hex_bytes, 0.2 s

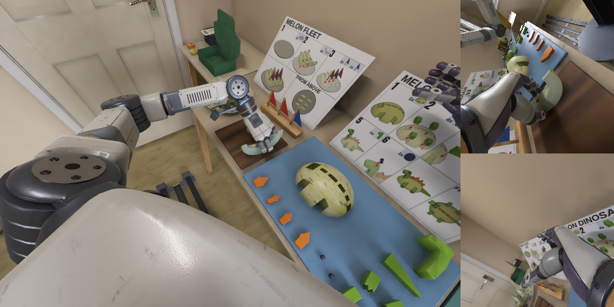R 409 209 323, -65 4 76, 76 -3 65, 96, tips 15 -12 123, 21 106 124, 4 106 125, -13 107 122, -28 104 102. L 117 515 395, 34 93 12, -44 5 90, 38, tips 15 -21 124, 24 -73 125, 6 -73 126, -10 -40 66, -22 -39 60. Base. Camera 559, 0 83 56, 100 0 0

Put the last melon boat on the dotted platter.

800800800800800800000800800800800800800800800800800800800800800800800800800800800800B577FE7BE80080083480080084E800800800800800800800800800800
